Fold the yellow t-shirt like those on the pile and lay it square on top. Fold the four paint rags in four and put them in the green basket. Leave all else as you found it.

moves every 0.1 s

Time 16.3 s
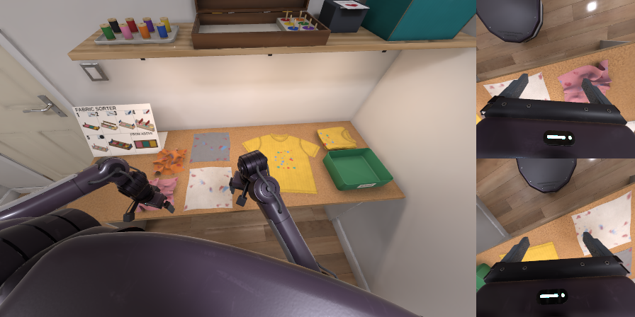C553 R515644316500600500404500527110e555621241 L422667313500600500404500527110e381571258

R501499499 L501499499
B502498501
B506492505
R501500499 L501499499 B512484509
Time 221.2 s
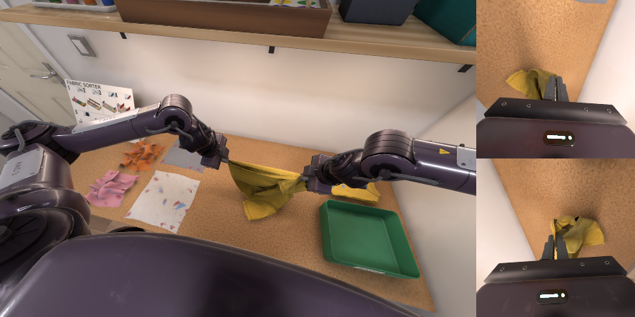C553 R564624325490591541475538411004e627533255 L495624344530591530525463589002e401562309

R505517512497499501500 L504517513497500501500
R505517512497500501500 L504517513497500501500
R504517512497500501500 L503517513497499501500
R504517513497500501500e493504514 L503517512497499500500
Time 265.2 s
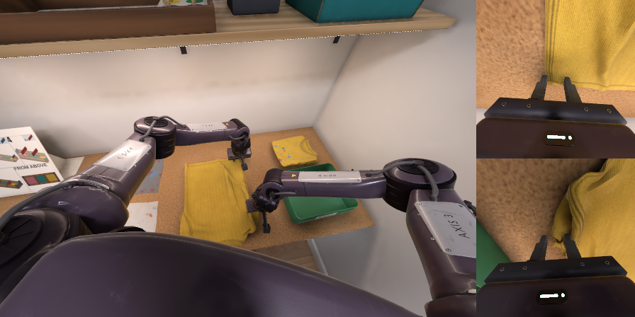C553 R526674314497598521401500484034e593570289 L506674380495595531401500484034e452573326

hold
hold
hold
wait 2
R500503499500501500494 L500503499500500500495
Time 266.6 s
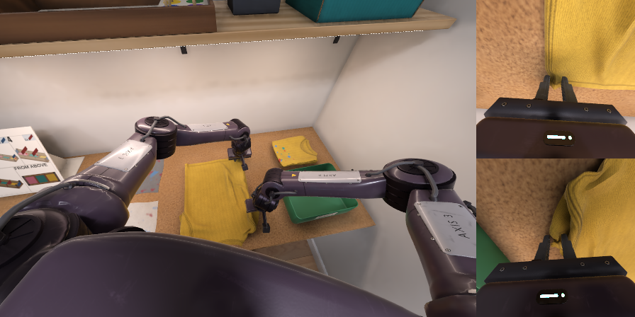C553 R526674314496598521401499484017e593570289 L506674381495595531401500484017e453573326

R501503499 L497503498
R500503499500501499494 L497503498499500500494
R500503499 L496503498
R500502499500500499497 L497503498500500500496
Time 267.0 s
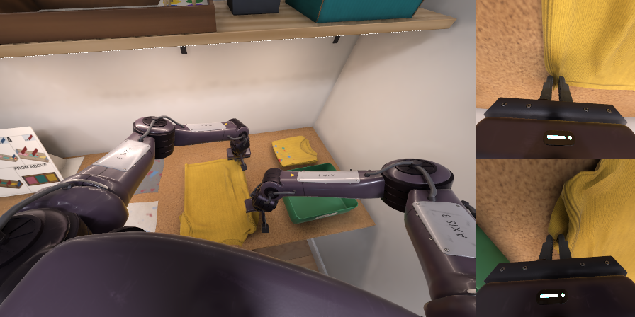C553 R525674314496598521401499485007e593570289 L505674380495595531401500484006e451573326

R499502499 L496502498
R499503498500500499495 L496503498
R498502498 L495503498500500500495
L494502497
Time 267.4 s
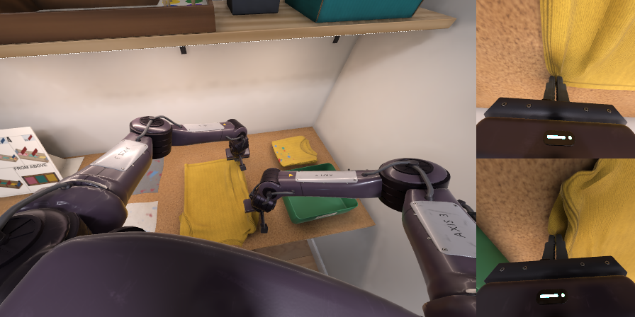C553 R524674314497598521401500485003e592571289 L504674380496595531401501485003e449573326

R498503498 L494503497
hold
R497502498 L494502498499500501500
hold
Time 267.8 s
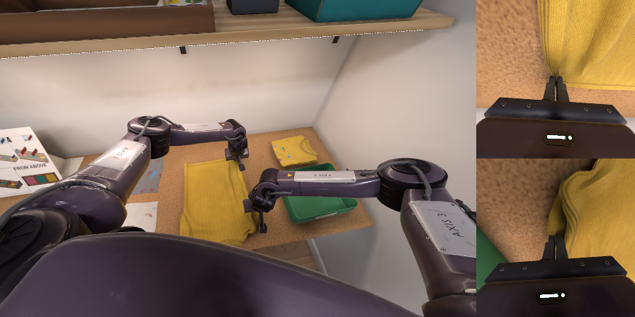C553 R523674314497598521401500485003e591571289 L503674380496595531401501485003e448573326

hold
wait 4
R500501498 L497502498
R501499498 L498501498500500500500
R503495498 L500500499500500499500
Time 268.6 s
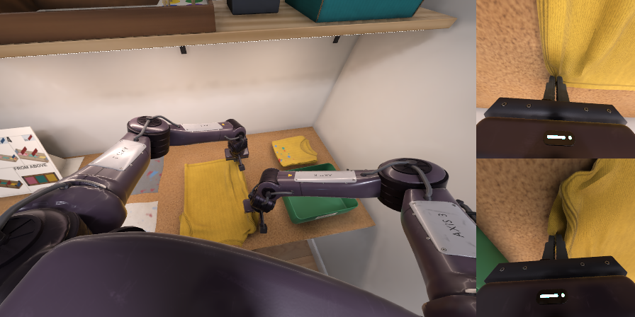C553 R524674314497598521401500485003e591571289 L503674380496595531401501485003e448573325

R506490498 L502498499500500498500
R509486498 L506495500501501497500e499496501
R511484499 L509493501502501496500
R514482499 L511491501502501495500
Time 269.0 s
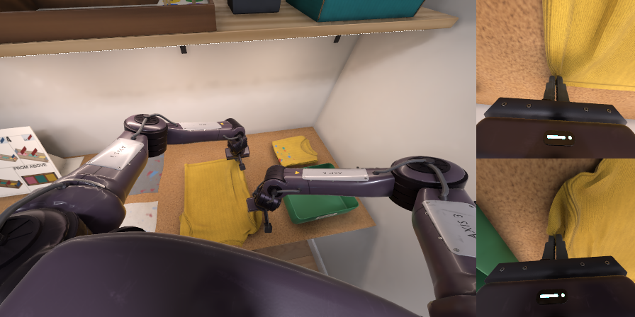C553 R527668313497598521401500485003e596567288 L506672380501595532401506486003e447571326

R516481498e516484495 L512491501502501494500
R517482498 L513492502502501494500
R518484498 L513493501502501494500
R520485499 L514494501502501494500
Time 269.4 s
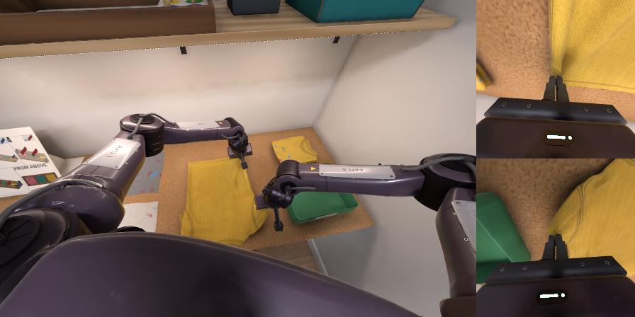C553 R535661313497598521401500485003e603561284 L511669381509593534402515487003e445571325

R520486500 L515493502502501494500
R521487499 L515493502502501494500
R522488499 L515494502502501494500
R521490499e516490487 L515495501501501495500
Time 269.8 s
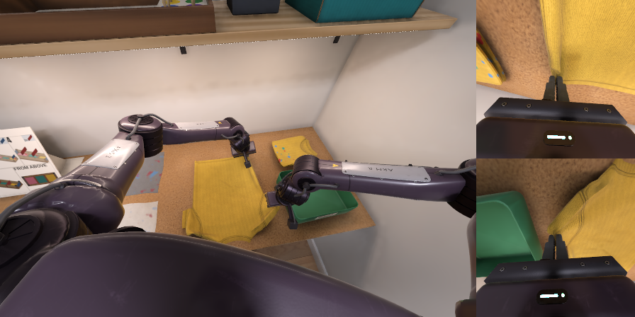C553 R544655313497598521401500485003e611557278 L518667382518591537403524489003e444571325

R519491499e514491488 L513495501501501495500
R516493498e511494489 L511496501501501496500
R512495499e508495492 L508497500501500497500
R508497499 L506498500501500498500
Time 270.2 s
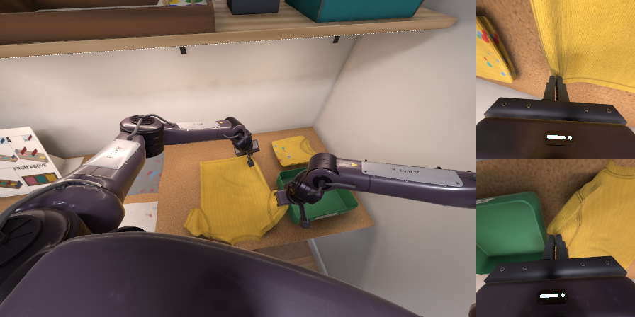C553 R551652313497598521401500485003e617553273 L523665383524590538405529490003e445572325

R505498499 L503499500
L501499499500500499500
L500499499
hold
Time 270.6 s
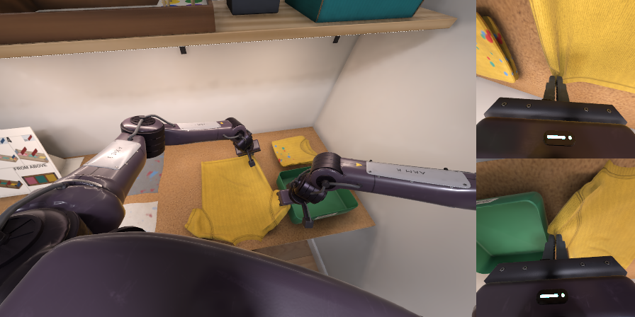C553 R553651313497598521401500485003e618553272 L524665383525589538405530490003e445572325

hold
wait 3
R498499499 L499499499
R496499498
R493499498 L498499499
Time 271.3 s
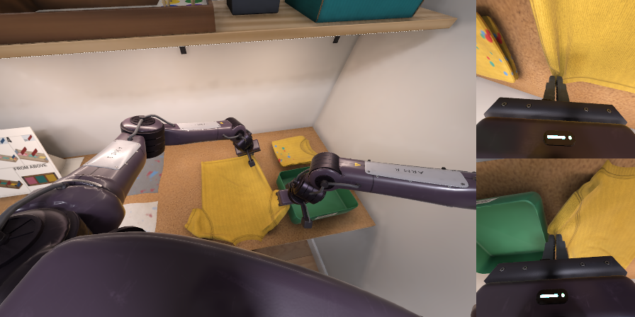C553 R552651312497598521401500485003e617553273 L524665383525589538405530491003e445572325

R489498497 L497499498
R486497496 L497499498
R483498496 L496499499
R480499496 L495499499
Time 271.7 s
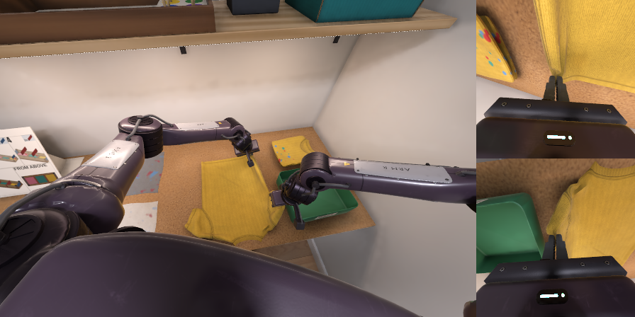C553 R545651311497598521401500485003e613554277 L522665383525589538405530491003e444572325

R478499496 L494500498
R477499496501500498500e477502519 L493500498500500501500
R476501495501500496500e471502523 L493499498499500501500e502497502
R477503495501501495500e469504522 L493499498499500501500
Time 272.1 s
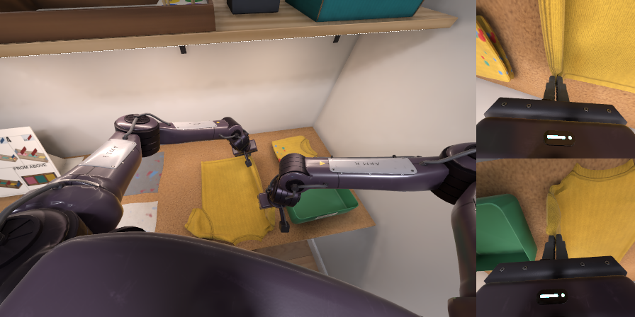C553 R535651310501598521401504485003e604555285 L520665383524590537405529490003e442571325

R477504495501501495500e468505520 L492500498499500502500
R478506495501500496500 L492501498
R479507495501500496500 L493501498
R480508496501501496500 L493502497
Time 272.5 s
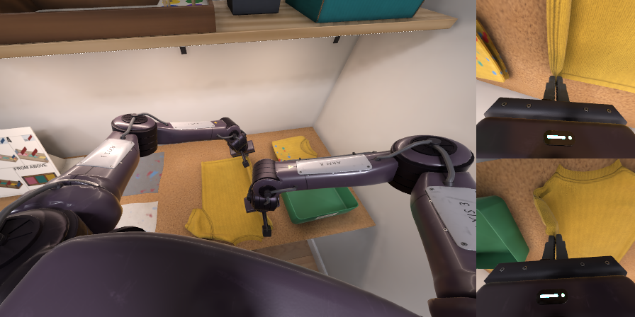C553 R525654308507597523402511486003e590558293 L516666382522591536404527490003e441571325

R480510496501501496500e464502512 L493502497
R481512495501500496500e461497511 L493502498
R482513496501500496500 L493503498
R483514496500500496500 L493504497
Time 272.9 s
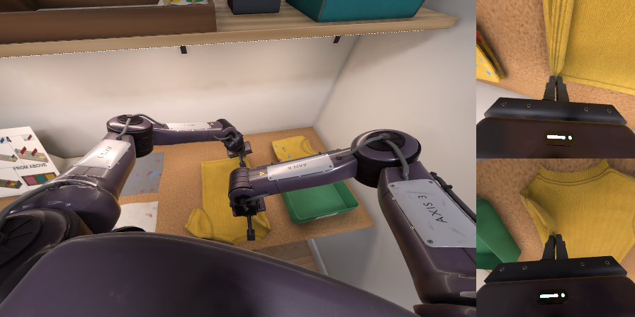C553 R517660307514596523402517487003e574559297 L513668381522591536404528490003e438571325

R485515496 L493504497
R487514496501500499500 L494503498
R489513497501500499500 L495503498
R492511497500501499500 L495503498
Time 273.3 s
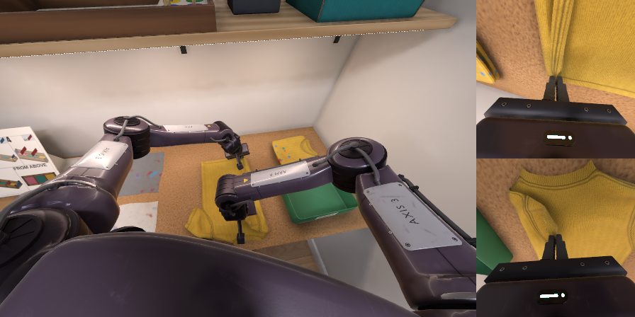C553 R511666306516596524403520487003e565565297 L511670381522591536404528490003e436571324

R494509498500501499500 L496502498
R496506498 L498501498
R498503499 L499500498
hold
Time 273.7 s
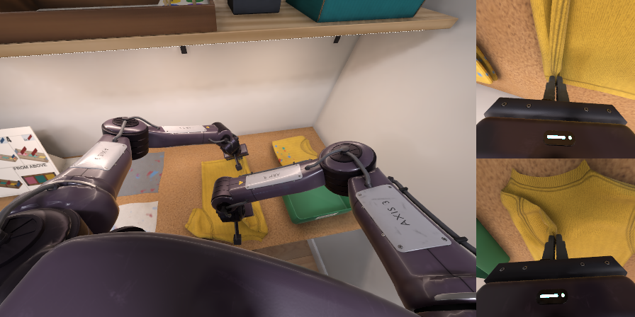C553 R509669306517596523403520487003e562567297 L510670381522591536404528490003e435572324

hold
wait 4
L501499500
hold
hold
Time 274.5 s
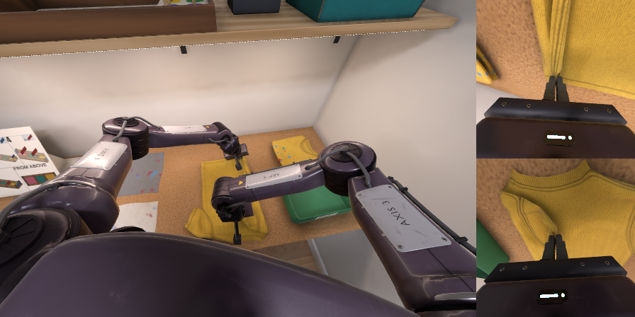C553 R509669306517596523403520487003e562567297 L510670381522591536404527490003e435572324

hold
R500500498 L501499498500500501500
R499500498500500500510 L500499498500500501510
R499500499500499501506 L500499499500499502506
R498500498500499502516 L499499499499499503516
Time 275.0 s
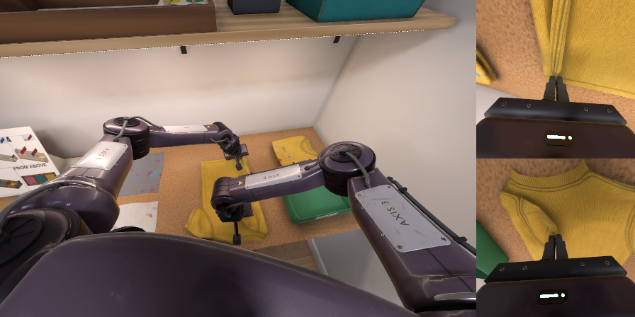C553 R509669306516596523403519487006e562567297 L509670381520591536404526489003e436572324

R497501498500500503500 L500499499499500504500
R496501498499500504516 L498500499499500505520
R495501498499500505500 L497500498499499505500
R495501498499499505505 L496500497500499506517
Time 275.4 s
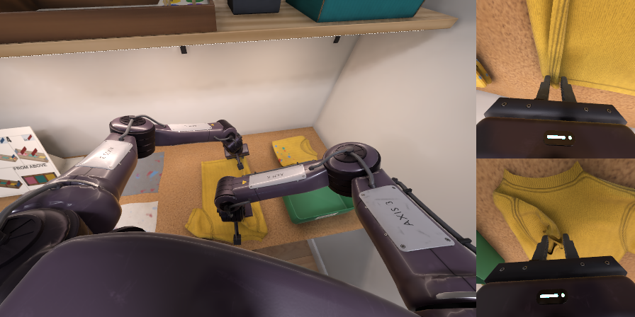C553 R507670305510597523402514486029e564568297 L509671381514593535403519488028e440571325

R495500498499499505500 L496500498500499506500
R495500498500500505500 L497500498499499505500
R496500498500500504500e508504498 L497499498499499504500
R497500498e508508497 L497499498499499504500
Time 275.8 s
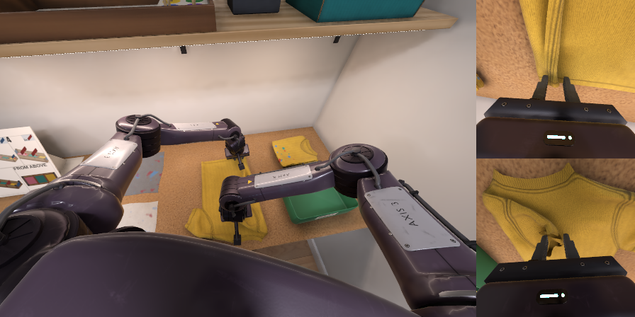C553 R504670305504598522401507486030e568569296 L507671380506594534402511487030e443571325

R499500498500500501500e507508497
R499500499500500501500e507508497 L500499499500500501500
R500499499 L499499499
hold
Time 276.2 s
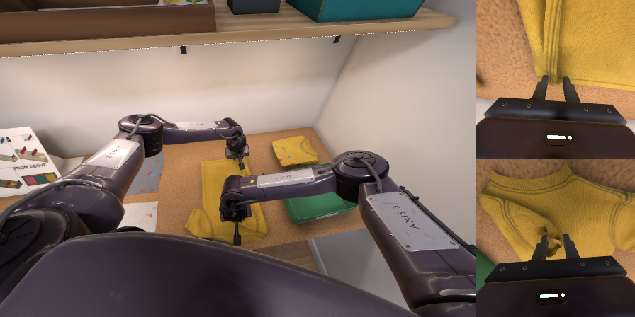C553 R504670305502598521401506485030e570572295 L506671380504594533401509486030e444571325

hold
hold
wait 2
R499500498500500501500 L500499499500500501500
R497500498500500502503 L499499498500500502503
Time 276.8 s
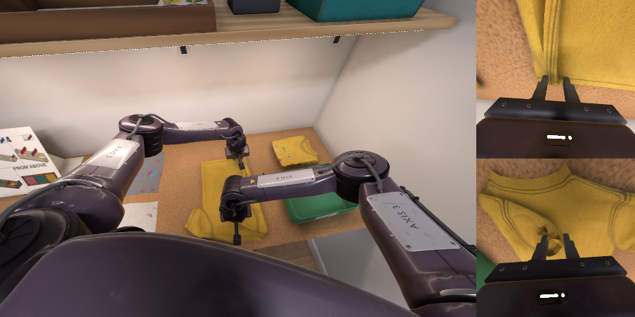C553 R503670305501598521401505485030e570572295 L506671380503594533401508486030e444571325

R495500498500500502500 L497500498500499503500
R493500497499499503500 L495500498499499504500
R490500496499499504500 L492500497498499506500
R487501496499499505500e504509496 L490499497498499508500
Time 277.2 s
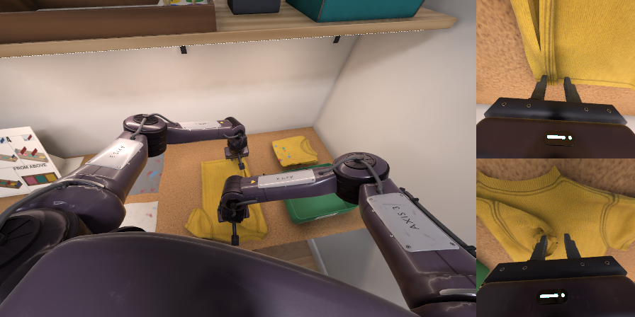C553 R499670304496598520401499484033e570573294 L503672380495595531401500485033e447571326

R484501496499499506500 L489499497498499508500
R483500496500500506500 L488499497498499507500
R481499495 L486499497499499505500
R479499495500500501500e485509498 L486499496e495497501
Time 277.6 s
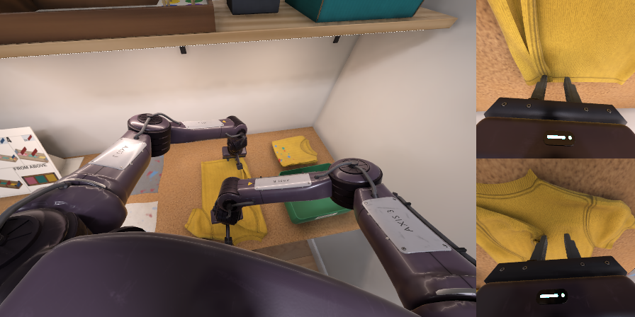C553 R491671302490598520402493484033e568577293 L497672379487595529402491484033e449571326

R478500494 L485499496e491496501
R480500495 L486499496
R484499495 L488499497
R489498496 L488498497500500499500
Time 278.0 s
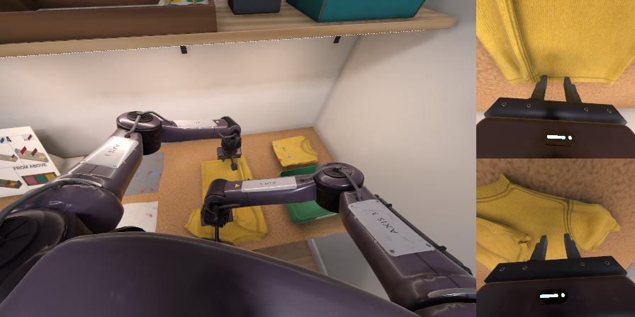C553 R483671301490598520402493484033e561580293 L491671378487595529402492484033e444569326

R493494498500500498500 L490495496501500498500
R496490498501500497500 L491490496501501496500
R497486498501501497500 L492486496500501496500
R497484498500501497500 L493484496500500497500
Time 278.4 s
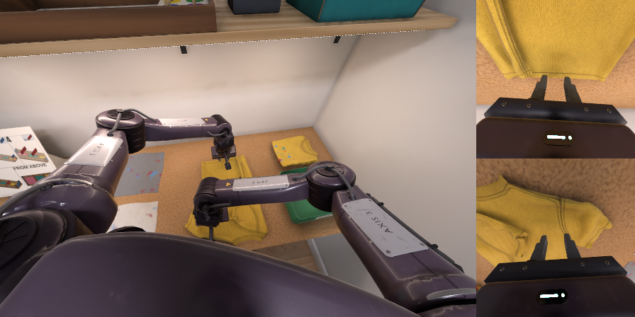C553 R481667300494598520401497484033e556579293 L487668377492595530401496484033e435567325

R499485499500500498500 L495486496501500497500
R500488499501500498500 L497489497
R501492499 L499492498500501499500
R501494499 L499494498
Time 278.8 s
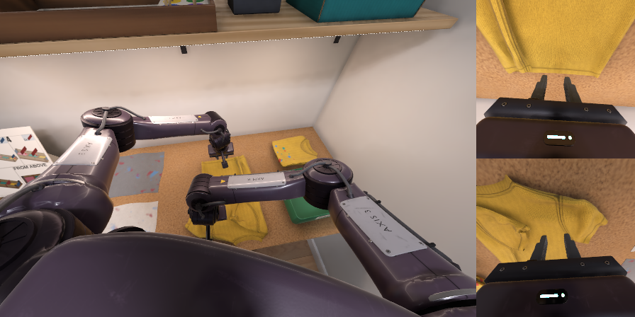C553 R481662301497598521401500485033e554577294 L485663376495595531401500485033e429565324

hold
hold
hold
R502498499 L503499499
R505495500 L506499498500500500492
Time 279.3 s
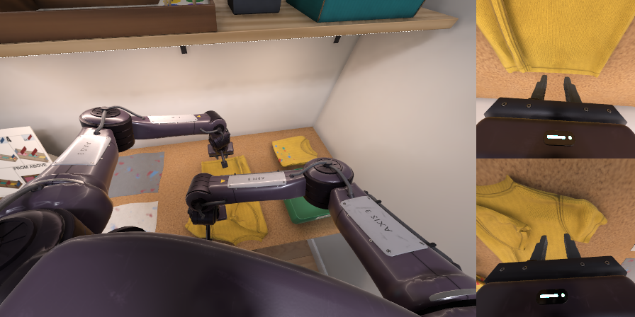C553 R481661300497598521401500485033e554576294 L486663376495595530401500485033e429565324

R509491501 L512499498
R513488501 L517500497500500500482
R519485502e516487506 L522500496e520501505
R523483502e519477508 L526501495500499500483
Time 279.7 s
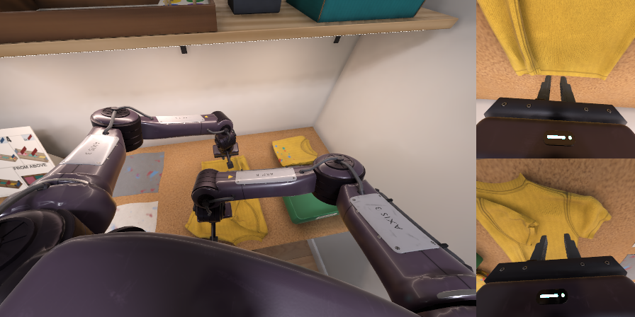C553 R486656301497598521401500485033e560573295 L493663375495595530401500485015e435565325

R527483503e524478506 L529502494
R530484504e530483503 L530503493
R533486505e531478502 L531504491
R534488506e530472501 L530505489501501500493
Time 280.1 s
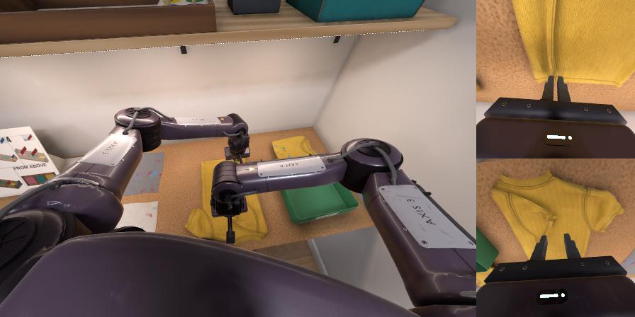C553 R499649304496598521401500485033e571563297 L505665373495595530401500484007e446568327

R534489507e532478497 L527506488e522512498
R535491508e535487493 L522507489e518517495
R535492509 L515508492e513515495
R535494510 L506509494e507512496
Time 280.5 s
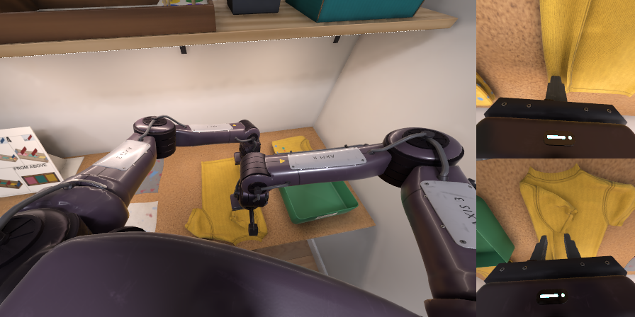C553 R514645308496598521401500485033e586556294 L515668368495595531401500485000e453573325

R533495512 L499510496e501510496
R533496513500501500500 L494509497e497509496
R533497515500504499500 L489505497
R533497516500508500500 L485501496
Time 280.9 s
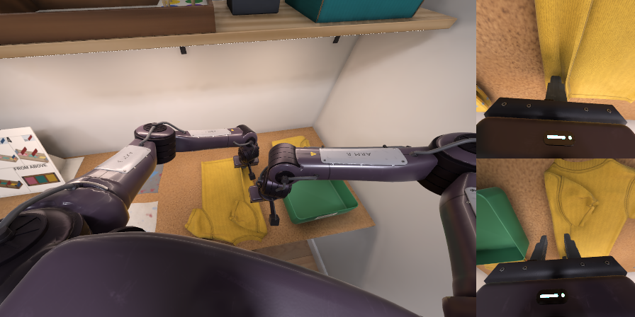C553 R527644313497598521401500486033e600553288 L513672367495595531401500485000e450577324

R533497518500510500500 L480499496
R532497519500510500500 L477500495
R530498520501509500500 L476500495
R528498522501509500500 L477499495500500500510
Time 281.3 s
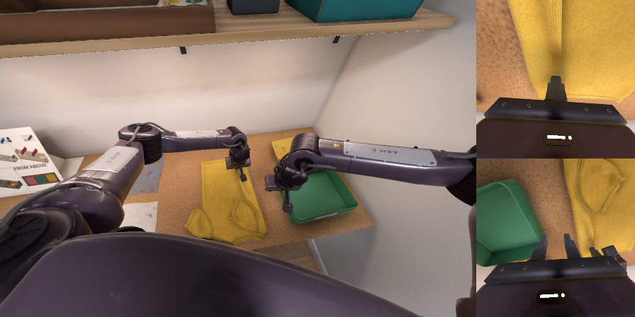C553 R544643322500598521400499502033e608552282 L503673366495595531401500485000e440576323

R524498524501510500500e504497496 L481498495500500500507
R521499526501511499500e499495502 L485496494500500500511
R519500530502511499500 L487489491
R517499534502512499500 L489482487500499500518e487490500
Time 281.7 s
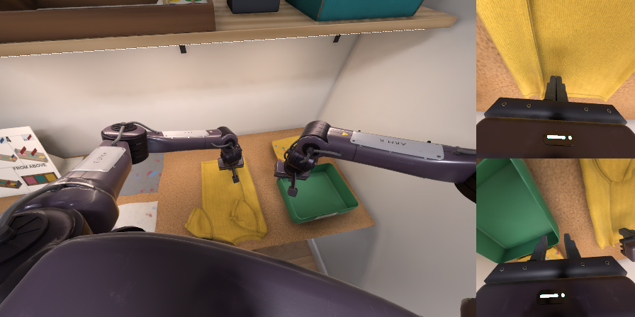C553 R554642335504597523402500518033e609550281 L496670363495595531401500485004e432575322

R513498535502512499500 L493478485
R509499534503511499500 L495479483499501500518
R504500530502510499500 L498482483499504500500
R500499526502508499500 L501486485499508501520
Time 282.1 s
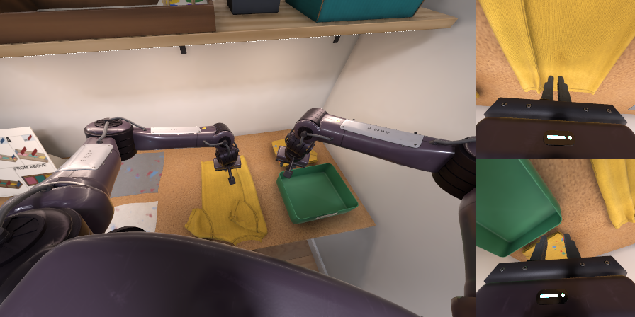C553 R558643350509597524406500535033e603551286 L494661356497595530401501487015e427571321

R498499523502506499500 L501489486498512501500
R497500522501506499500 L502489485497514501503
R497500521501505500500 L502489485497514501500
R497500521502505500500 L503490485497515501500
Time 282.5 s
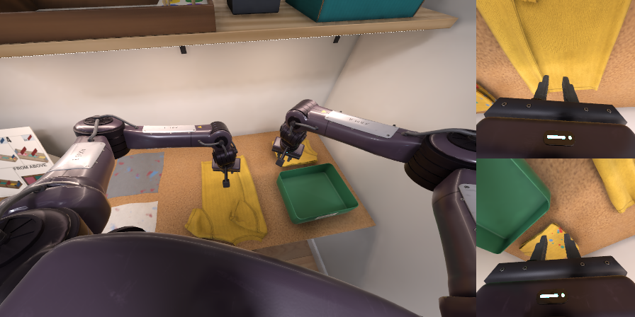C553 R557643361512596524410501543033e595553291 L494657350501596527400499507027e423568321

R498501520502505500500 L503491485498515501500
R498502519501505500500 L503491485498514500505
R498502518501505499500e475502509 L503491485497514500500
R497502516501505499500e473502509 L503492485497514501500
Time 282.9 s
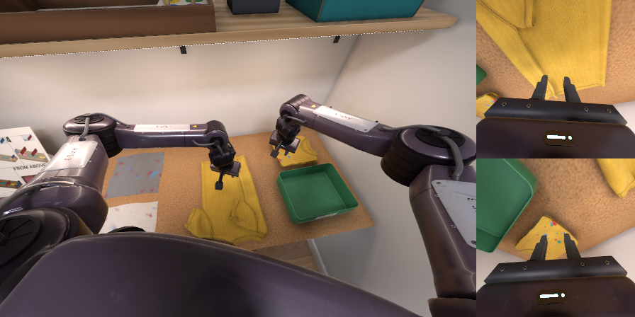C553 R556644370515596524414501550033e586554295 L495653344506597523404499530032e420566320

R498501516501505500500 L504494485497515501500
R499503514501505500500 L504495484497515501504
R499503512502505500500 L504495485498513501500
R499502509501504500500 L504496487498511500500
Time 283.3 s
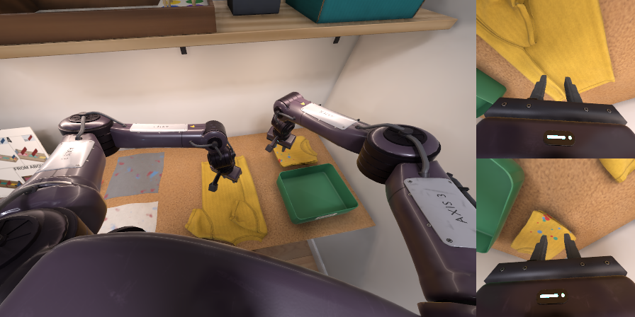C553 R555646377517595525418500557033e576556297 L497651338509598517413499550036e420565320

R500501506501503500500 L503498488498509500500
R499501503501502500500 L502499491499508501500
R500500501501502499500 L502499493499505501500
R500500500 L502499495500503500500
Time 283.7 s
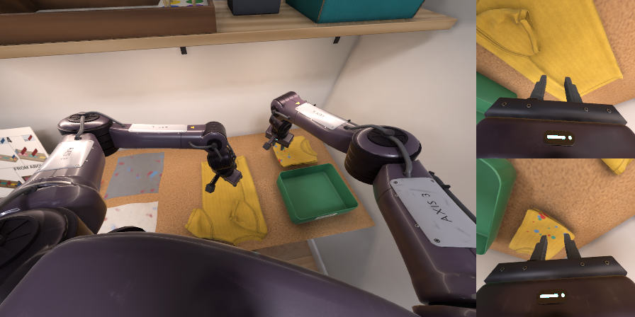C553 R555647380519595525420500560033e571558298 L498651334510598514420500560036e420565320

hold
hold
hold
hold
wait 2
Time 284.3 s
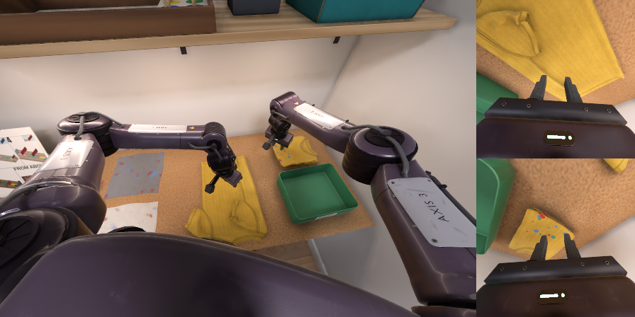C553 R555647380519595525420500561033e570558298 L498651334511598514420500561036e419565320

R502499497
R502499496
hold
hold
hold
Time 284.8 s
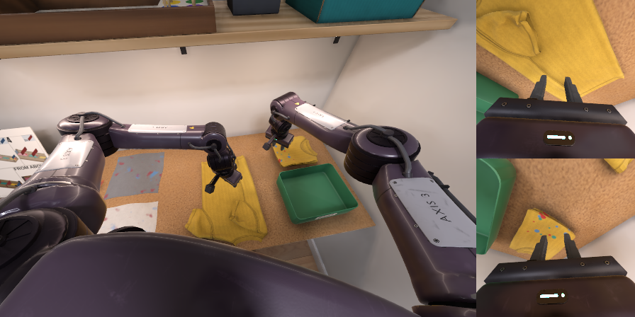C553 R555647380519595525420500561033e571558298 L498651334511598514420500561036e419565320

B500499503
B500497510
B500494521
B500490533
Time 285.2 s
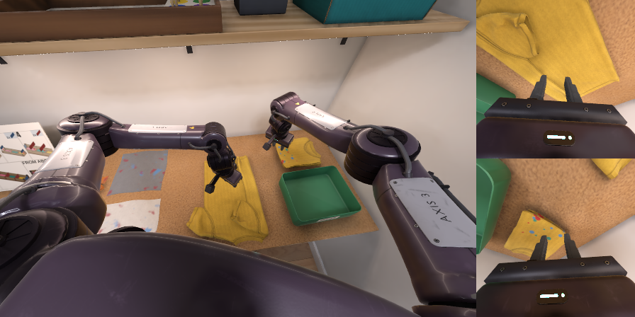C553 R555647379519595525420500560033e572558297 L498651334511598514420500561036e420565321

B499487543
B499484552
B500482559
B500480566
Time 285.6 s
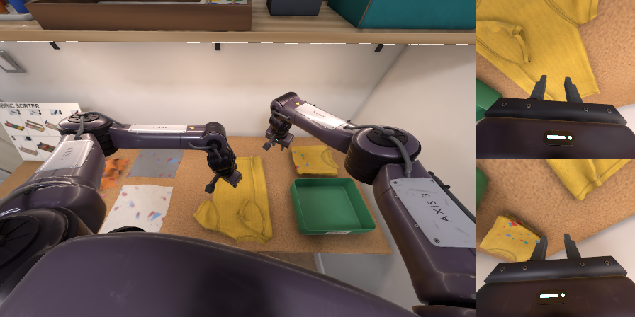C553 R555647380519595525420500561033e573558297 L498651334511598514420500561036e421565322

B500478571
B500477575
B500477577
B500477576
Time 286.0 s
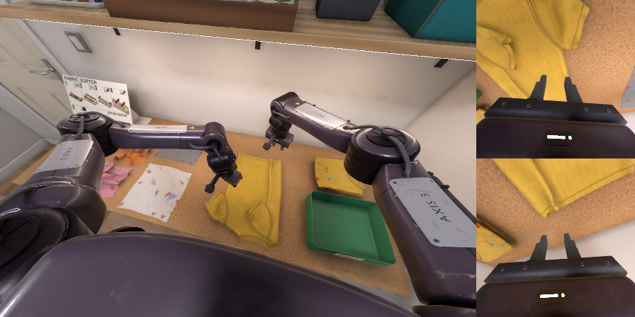C553 R555647380519595525420500561033e572558296 L498651334511598514420500561036e421565322

B500477575
B500478572
R501499498 B500480567
B500482560
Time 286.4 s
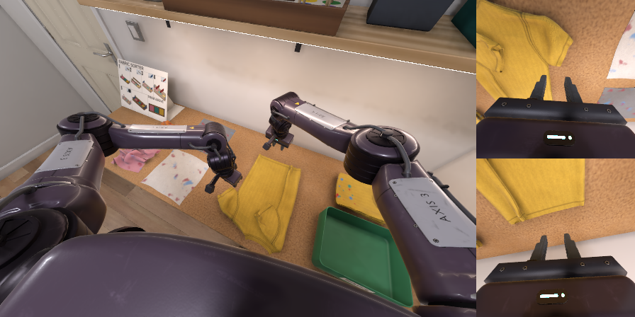C553 R555647380519595525420500561033e572558297 L498651334511598514420500561036e420565322

B500484552
B500487544
B500490534
B500493523
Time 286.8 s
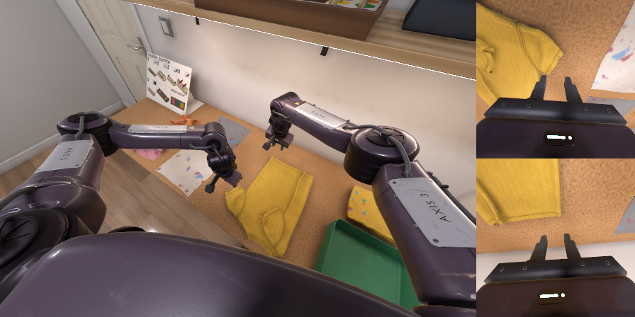C553 R555647380519595525420500561033e571558298 L498651334511598514420500561036e419565320

B500496512
hold
hold
hold
